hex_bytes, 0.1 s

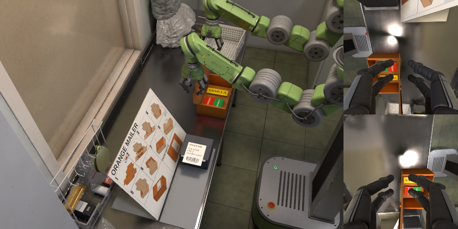R 135 1014 1283, -3 99 -10, 94 0 -33, 30, tips 18 -22 147, 18 24 146, -18 24 146, -18 -25 147. L 46 1012 1032, 4 99 10, -94 0 34, 29, tips 19 22 147, 18 -23 147, -18 -24 147, -18 25 146. Base. Camera 1998, -4 75 66, 100 5 0

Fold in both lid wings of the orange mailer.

8008008318077F580ED4C8008178008007EE8008007EE8008008127FF803808832800800800D988007E78008008168008008128008007E7800800800800
